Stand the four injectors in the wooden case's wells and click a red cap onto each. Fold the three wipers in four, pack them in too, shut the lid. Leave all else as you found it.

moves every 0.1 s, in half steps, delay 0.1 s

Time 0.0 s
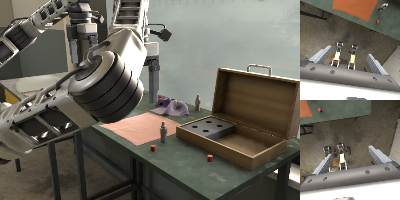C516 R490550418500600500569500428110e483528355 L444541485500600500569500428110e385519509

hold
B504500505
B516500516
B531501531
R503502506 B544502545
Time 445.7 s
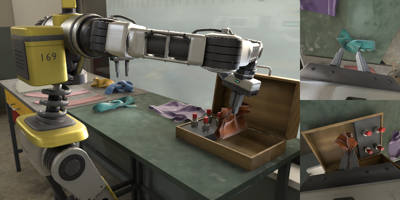C516 R569583484486598516440479577005e539523414 L464575604500600500417500444039e392513607

hold
R497500506
R495502512503500500500
R494504519504500501500
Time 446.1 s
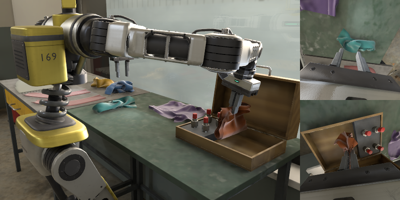C516 R568583485486598516440479577005e539524414 L464576604500600500417500444039e392513607

R492508523504500501500
R492514520506502503500
R496518513506502503500
R503522503507500504500
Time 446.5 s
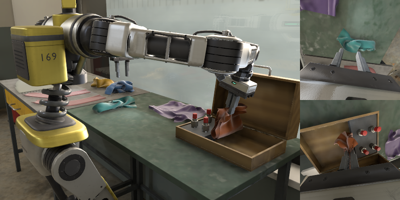C516 R567586489485597520441475577005e539525416 L464576604500600500417500444039e392513607

R505526494507500504500
R509526487504500504500
R512524484504500504500
R513522483504500504500
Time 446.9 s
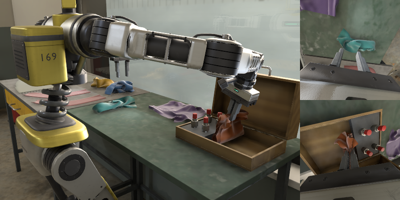C516 R569592487482595524442470576005e539527415 L464575604500600500417500444039e392513607

R515522481506500503500
R513522483506500503500
R513524483504500504500
R515524484504500504500
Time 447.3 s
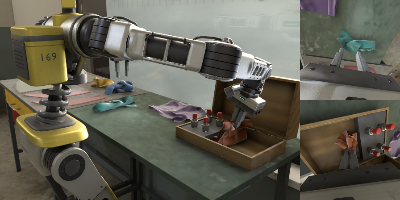C516 R572597483479594527443466574005e538529414 L464575604500600500417500444039e392513607

R515522484504500504500
R515522481
R515522481
R515522481
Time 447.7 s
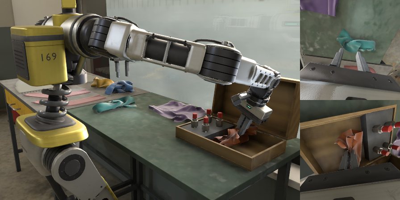C516 R575602479478593529443463574005e538531414 L464575604500600500417500444039e392513607

R516520480
R516520480
R516522480
R516520480
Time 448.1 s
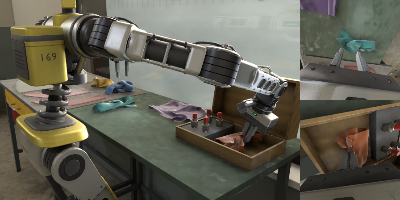C516 R578606474478593529443463574005e538532415 L464575604500600500417500444039e392513607

R516518480
R515516481
R512512484
R508508488
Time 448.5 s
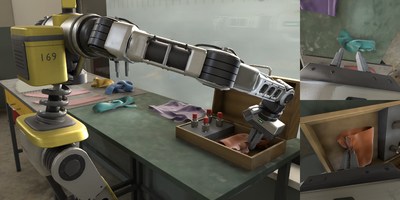C516 R582610470478593529443463574005e538534416 L464576604500600500417500444039e392513607

R505506491
hold
R501500499501500501500
hold
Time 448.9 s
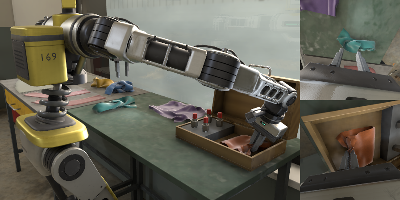C516 R582610469477593530443463573005e538534416 L464576604500600500417500444039e392513607

hold
hold
R500500500497500497514
R500500500494500495511e503486497
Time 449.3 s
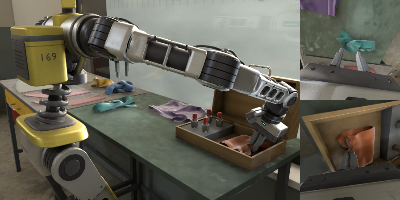C516 R582610469478593529443464574019e538534416 L464576604500600500417500444039e392513607

R501498499488500489500e503486497
R503496497481500485500
R504500496480500484500
R507502493480500484500
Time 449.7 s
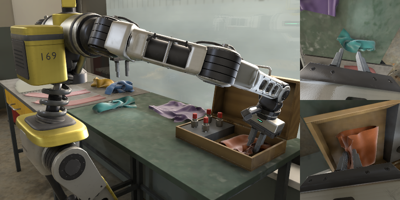C516 R583610469487598517440478577016e538531416 L464576604500600500417500444039e392513607

R508502491480502484500
R507502490481500485500
R507500493488500492500
R507498493
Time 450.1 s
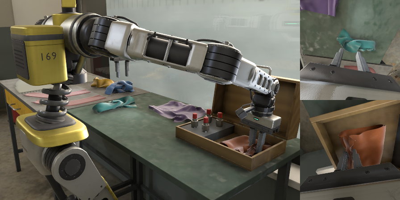C516 R584610467497600505439494579016e539530416 L464576604500600500417500444039e392513607

R508488488
R509478487500500500505
R505474491499500499500
R501472499497500497506
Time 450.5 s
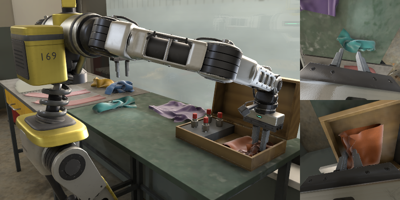C516 R586607464497600504439495579021e538529415 L464575604500600500417500444039e392513607

R499462501496500496500
R496452502493498496500
R490452507496490496500
R485458513499482499505
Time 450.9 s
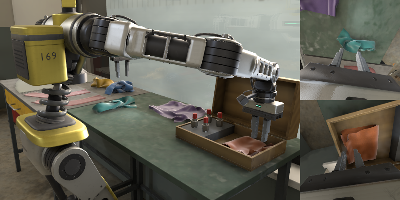C516 R584596466501600500435500576029e538525413 L464576604500600500417500444039e392513607

R484462515500478500500
R482466516499476501500
R479466516499474501500
R479466516500474500505
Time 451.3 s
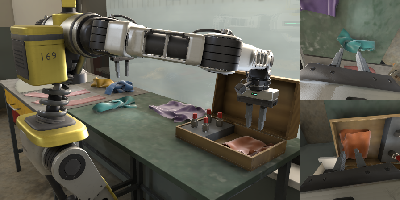C516 R581589469500600500424500565029e538523412 L464576604500600500417500444039e392513607

R481466518500476500500
R481468518500476500500
R484472515500478500500
R485476510500482500500
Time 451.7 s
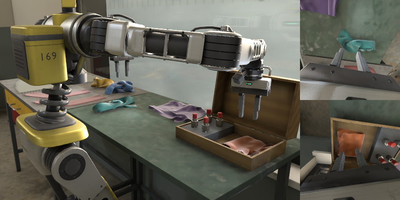C516 R577582472501600500413501550034e538522412 L464576604500600500417500444039e392513607

R489482509501488501500
R493488507501492501505
R497494503
R499498501499498501497
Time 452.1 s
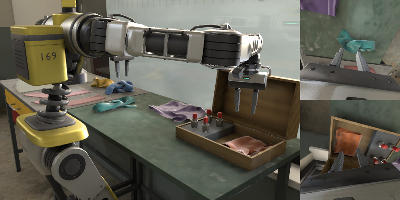C516 R575579474500600501410500544039e538521412 L464576604500600500417500444039e392513607

hold
R500500500500500500500
hold
hold
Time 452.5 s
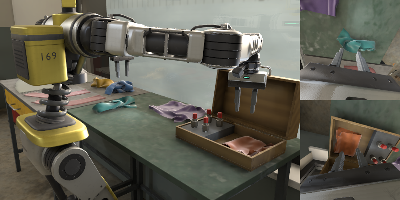C516 R575579474500600500410500544036e538521412 L464576604500600500417500444039e392513607

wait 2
R488500510500494500500 L504502498501500499500
R475498524500488500500e505492507 L508506497
R463498537500482500500 L513510495501500499500
R454496547500476500500 L515512492503498497500
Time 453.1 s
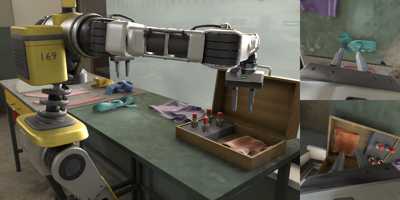C516 R572579477500600500408500538036e539520414 L465576604501600500417501444039e393514607

R444496554500472500500 L519514491503498494500
R439494560500468500500 L521516489503500494504
R436494563500468500500 L522516491504500496500
R436496563500468500500 L522514491504500496497
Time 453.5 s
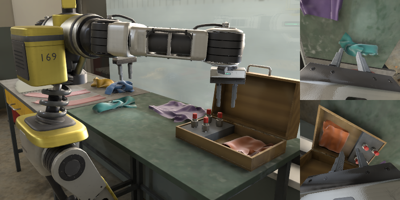C516 R559578490500600500401500517036e542521421 L469580602504600503418505443043e396515607

R439498563500468500500 L522514491
R442498563499468501500 L522516491501498496500
R444502566499468501500 L522516491504498496500
R447506566500466500500 L522514491504500496500
